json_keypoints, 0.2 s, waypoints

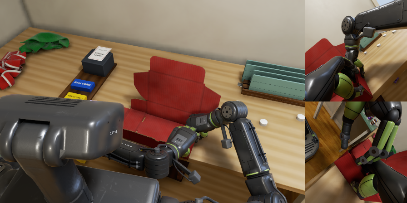R 465 -206 831, 21 2 -98, -7 100 1, 2, tips 17 39 122, 21 58 125, 4 54 125, -12 51 121, -28 53 110. L 385 -197 891, 43 -18 -88, -81 35 -47, 35, tips 15 -22 124, 21 -71 125, 4 -71 125, -13 -72 122, -28 -74 109. Base. Camera -136 -185 1618, 69 16 -71, 20 -98 -2
{"right": {"points": [439.4, -208.8, 948.5, 465.9, -217.0, 831.2, 464.4, -194.8, 831.4], "thumb": [17.0, 38.5, 121.7], "index": [21.4, 57.6, 125.2], "middle": [4.0, 53.8, 124.8], "ring": [-12.3, 50.5, 121.1], "little": [-28.0, 52.8, 109.6]}, "left": {"points": [332.6, -175.0, 997.3, 362.4, -187.5, 878.6, 406.6, -206.6, 904.2], "thumb": [14.8, -21.8, 124.2], "index": [20.6, -71.3, 125.5], "middle": [3.6, -71.5, 125.3], "ring": [-12.9, -72.2, 121.7], "little": [-27.9, -73.9, 109.2]}, "base": [0.0, 0.0, 0.000]}

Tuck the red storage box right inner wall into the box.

{"right": {"points": [439.0, -210.7, 944.0, 465.0, -217.3, 826.6, 463.6, -197.4, 826.9], "thumb": [20.0, 72.7, 101.6], "index": [19.3, 32.8, 112.3], "middle": [5.0, 41.1, 117.9], "ring": [-11.6, 47.0, 119.2], "little": [-27.5, 53.3, 109.6]}, "left": {"points": [333.7, -176.3, 996.3, 363.1, -188.8, 877.4, 407.4, -208.0, 902.9], "thumb": [14.9, -22.7, 124.5], "middle": [4.6, -72.4, 125.3], "ring": [-12.6, -73.3, 121.8], "little": [-27.8, -74.6, 109.4]}, "base": [0.1, 0.0, 0.000]}
